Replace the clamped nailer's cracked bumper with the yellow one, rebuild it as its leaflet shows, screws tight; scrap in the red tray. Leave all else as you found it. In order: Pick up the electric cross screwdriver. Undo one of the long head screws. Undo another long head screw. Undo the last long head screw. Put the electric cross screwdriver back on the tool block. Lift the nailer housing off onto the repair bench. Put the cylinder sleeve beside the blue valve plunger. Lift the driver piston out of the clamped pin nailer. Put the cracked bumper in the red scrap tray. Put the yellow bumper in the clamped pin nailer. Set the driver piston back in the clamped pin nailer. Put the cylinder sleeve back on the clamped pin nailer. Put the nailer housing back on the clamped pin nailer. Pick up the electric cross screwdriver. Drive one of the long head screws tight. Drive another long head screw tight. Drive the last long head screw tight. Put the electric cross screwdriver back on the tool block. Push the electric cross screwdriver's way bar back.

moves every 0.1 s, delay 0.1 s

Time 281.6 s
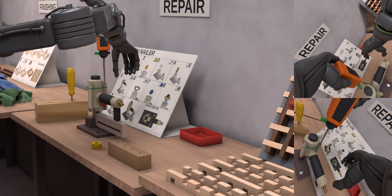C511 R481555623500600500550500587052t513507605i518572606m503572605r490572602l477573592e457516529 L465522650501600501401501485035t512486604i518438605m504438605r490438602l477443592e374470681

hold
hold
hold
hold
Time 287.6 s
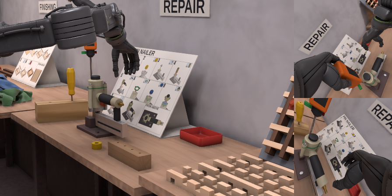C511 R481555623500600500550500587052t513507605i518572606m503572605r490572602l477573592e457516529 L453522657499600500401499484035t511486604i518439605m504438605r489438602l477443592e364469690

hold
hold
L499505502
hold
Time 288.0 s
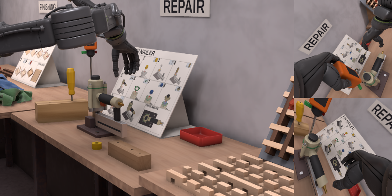C511 R481555623500600500550500587052t513507605i518572606m503572605r490572602l477573592e457516529 L453522657499600500401499484035t511486604i518439605m504438605r489438602l477443592e364469690

hold
L498505501
L498505501
hold
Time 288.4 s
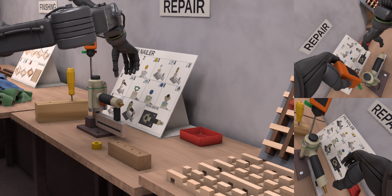C511 R481555623500600500550500587052t513507605i518572606m503572605r490572602l477573592e457516529 L453522657499600500401499484035t511486604i518439605m504438605r489438602l477443592e364469690

L499505501
L499505501
L499505501
hold
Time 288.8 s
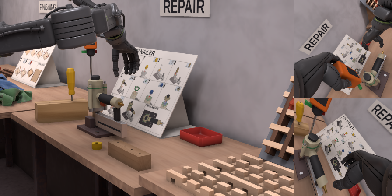C511 R481555623500600500550500587052t513507605i518572606m503572605r490572602l477573592e457516529 L453522657499600500401499484035t511486604i518439605m504438605r489438602l477443592e364469690

L498504501
hold
L498505501
hold
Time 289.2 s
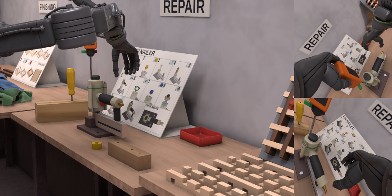C511 R481555623500600500550500587052t513507605i518572606m503572605r490572602l477573592e457516529 L453522657499600500401499484035t511486604i518438605m504438605r489438602l477443592e364469690

hold
Lt505455479r501506499
L499504501
hold
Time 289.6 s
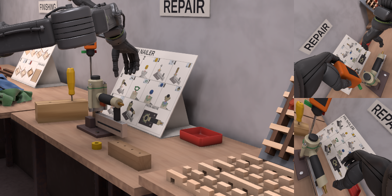C511 R481555623500600500550500587052t513507605i518572606m503572605r490572602l477573592e457516529 L453522657499600500401499484035t511486604i518439605m504438605r490438602l477443592e364469690

hold
hold
hold
hold
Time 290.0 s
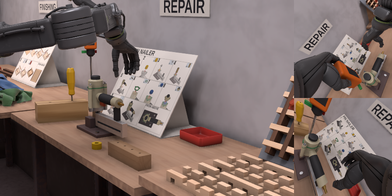C511 R481555623500600500550500587052t513507605i518572606m503572605r490572602l477573592e457516529 L453522657499600500401499484035t511486604i518438605m504438605r490437602l477443592e364469690

hold
L498505501
hold
hold
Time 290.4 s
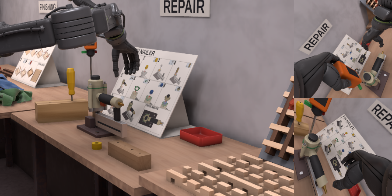C511 R481555623500600500550500587052t513507605i518572606m503572605r490572602l477573592e457516529 L453522657499600500401499484035t511486604i518438605m504438605r490437602l477443592e364469690

hold
L499503501
L499495501
L499486500
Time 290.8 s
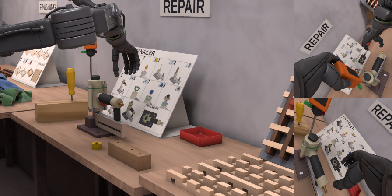C511 R481555623500600500550500587052t513507605i518572606m503572605r490572602l477573592e457516529 L453522657499600500401499484035t511486604i518438605m504438605r490437602l477443592e364469690

L498477499
L497471495
L497477486
L499488475
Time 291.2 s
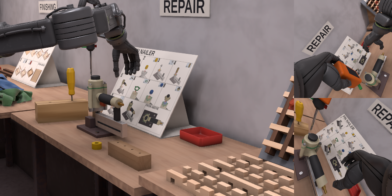C511 R481555623500600500550500587052t513507605i518572606m503572605r490572602l477573592e457516529 L453515657499600500401499484035t511486604i518438605m504438605r490437602l477443592e363468689

L501497469e509493480
L501501468
L500501474
L499500480
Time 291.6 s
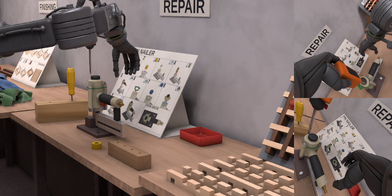C511 R482555623500600500550500587052t513507605i518572606m503572605r490572602l477573592e457516529 L454514647499600500401499484035t511486604i518438605m504438605r490437602l477443592e365466684

hold
L498499495
L498499499
hold
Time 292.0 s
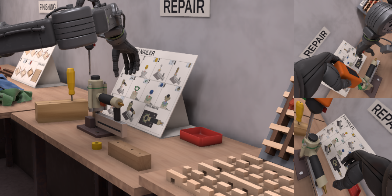C511 R481555623500600500550500587052t513507605i518572606m503572605r490572602l477573592e457515529 L454515643499600500401499484035t511486604i518438605m504438605r490437602l477443592e367465681

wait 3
Lt504455480r500506499
hold
hold
L498501500
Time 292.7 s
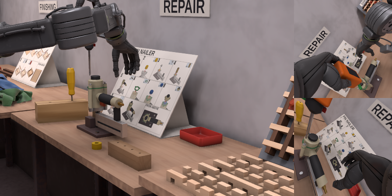C511 R481555623500600500550500587052t513507605i518572606m503572605r490572602l477573592e457516529 L454515643499600500401499484035t511486604i518438605m504438605r490437602l477443592e367465681

L499505501
L499510501
L499515501
L499518500
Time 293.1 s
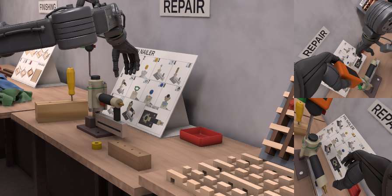C511 R481555623500600500550500587052t513507605i518572606m503572605r490572602l477573592e457516529 L454516643499600500401499484035t511486604i518438605m504438605r490437602l477443592e367466681

L498519500
L498517500
L498513500
L498510500
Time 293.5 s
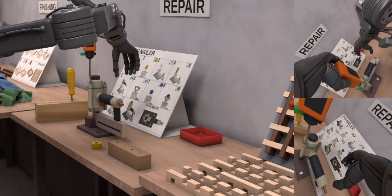C511 R481555623500600500550500587052t513507605i518572606m503572605r490572602l477573592e457516529 L454522643499600500401499484035t511486604i518438605m504438605r490437602l477443592e368467682

hold
L499507502
L499506502t508455479
L499505502
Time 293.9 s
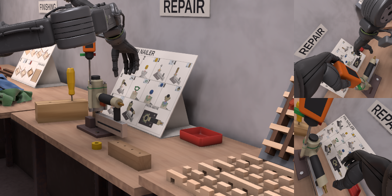C511 R481555623500600500550500587052t513507605i518572606m503572605r490572602l477573592e457516529 L454523643500600500401500484035t510486604i518438605m504438605r490437602l477443592e369467682

hold
hold
L499505501500500500500
hold
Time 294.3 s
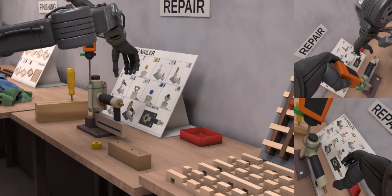C511 R481555623500600500550500587052t513507605i518572606m503572605r490572602l477573592e457516529 L454523643499600500401499484035t512486604i518438605m504438605r490437602l477443592e368467682

L499504501
hold
Lt505455480
hold
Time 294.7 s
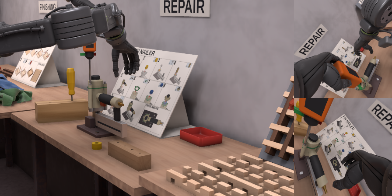C511 R481555623500600500550500587052t513507605i518572606m503572605r490572602l477573592e457516529 L454522643499600500401499484035t512486604i518438605m504438605r490437602l477443592e368467682

hold
hold
hold
Lt504455480
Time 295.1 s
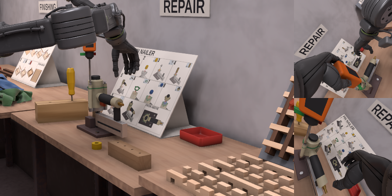C511 R481555623500600500550500587052t513507605i518572606m503572605r490572602l477573592e457516529 L454522643499600500401499484035t512486604i518438605m504438605r490437602l477443592e368467682

L498505501
hold
L498505501
L499505501
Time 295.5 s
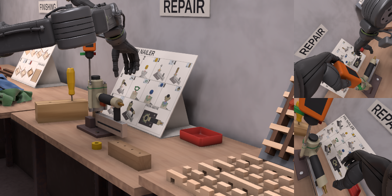C511 R481555623500600500550500587052t513507605i518572606m503572605r490572602l477573592e457516529 L454522643499600500401500484035t511486604i518438605m504438605r490437602l477443592e368467682

L499505501
L499505501
hold
L499505501
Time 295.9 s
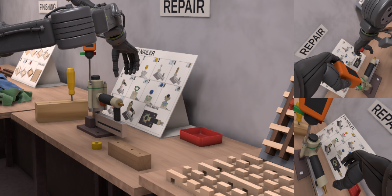C511 R481555623500600500550500587052t513507605i518572606m503572605r490572602l477573592e457516529 L454522643500600500401500484035t511486604i518438605m504438605r490437602l477443592e368467682

hold
L499505501t504455480
hold
hold
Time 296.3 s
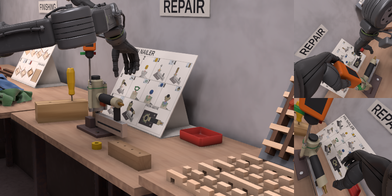C511 R481555623500600500550500587052t513507605i518572606m503572605r490572602l477573592e457516529 L454522643499600500401500484035t510486604i518438605m504438605r490437602l477443592e368467682

L498504501
hold
L498505501
hold
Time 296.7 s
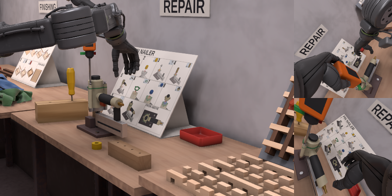C511 R481555623500600500550500587052t513507605i518572606m503572605r490572602l477573592e457516529 L454522643499600500401499484035t509486604i518438605m504437605r490436602l477443592e368467682

hold
hold
hold
hold
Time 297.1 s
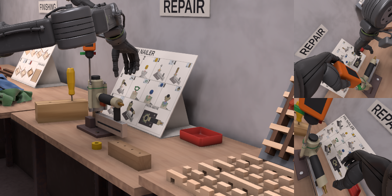C511 R481555623500600500550500587052t513507605i518572606m503572605r490572602l477573592e457516529 L454522643500600500401500484035t509486604i518438605m504437605r490436602l477443592e368467682

hold
hold
L499504501
hold
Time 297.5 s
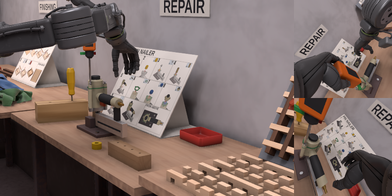C511 R481555623500600500550500587052t513507605i518572606m503572605r490572602l477573592e457516529 L454522643500600500401500484035t509486604i518438605m504437605r490436602l477443592e368467682

hold
hold
hold
hold
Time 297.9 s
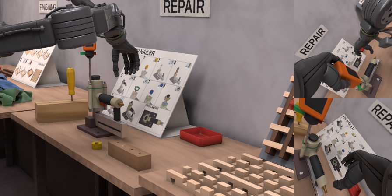C511 R481555623500600500550500587052t513507605i518572606m503572605r490572602l477573592e457516529 L454522644499600500401499484035t509486604i518438605m504437605r490436602l477443592e368467682

hold
hold
hold
hold
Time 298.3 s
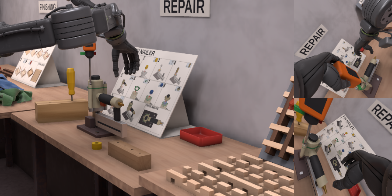C511 R481555623500600500550500587052t513507605i518572606m503572605r490572602l477573592e457516529 L454522643499600500401499484035t509486604i518438605m504437605r490436602l477443592e368467682

hold
hold
hold
hold
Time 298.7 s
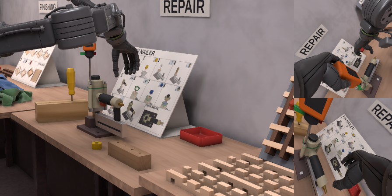C511 R481555623500600500550500587052t513507605i518572606m503572605r490572602l477573592e457516529 L454522643499600500401499484035t509486604i518438605m504437605r490436602l477443592e368467682

Lt507455480
hold
hold
hold
